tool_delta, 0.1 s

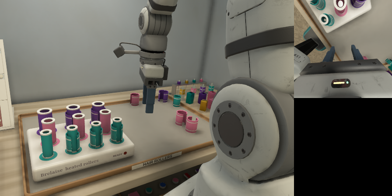R 18 239 589, -1 100 1, -15 -1 99, 54. Camera 376, 2 35 94, 100 -7 0

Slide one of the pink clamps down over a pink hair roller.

R453522514500499460500
